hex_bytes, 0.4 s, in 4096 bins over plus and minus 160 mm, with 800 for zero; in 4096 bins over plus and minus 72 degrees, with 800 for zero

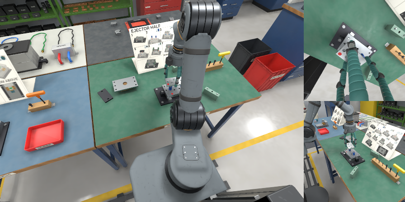R 131 615 589, 0 100 1, -14 -1 99, 81. Base. Camera 748, 0 82 57, 100 0 0

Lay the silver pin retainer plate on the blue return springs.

72F86485B7FA80370D6E1800800800
